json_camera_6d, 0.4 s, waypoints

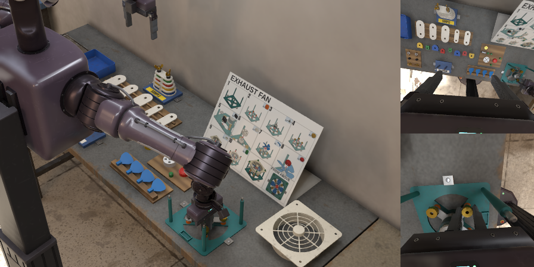R 15 296 1820, 1 76 65, -72 46 -52, 23. L -193 -342 1911, 1 76 65, 73 44 -52, 110. Base. Camera 1452, -1 -76 -65
{"right": {"position": [0.015, 0.296, 1.820], "rotation": [0.693, 0.466, -0.551, -0.721, 0.457, -0.520], "gripper": 0.023}, "left": {"position": [-0.193, -0.342, 1.911], "rotation": [0.682, -0.481, 0.551, 0.732, 0.441, -0.520], "gripper": 0.110}, "base": [0.000, 0.000, 0.000]}

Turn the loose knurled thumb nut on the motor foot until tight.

{"right": {"position": [0.015, 0.296, 1.820], "rotation": [-0.019, 0.652, -0.758, -1.000, -0.007, 0.019], "gripper": 0.020}, "left": {"position": [-0.193, -0.342, 1.911], "rotation": [0.682, -0.481, 0.552, 0.732, 0.441, -0.520], "gripper": 0.110}, "base": [0.000, 0.000, 0.000]}
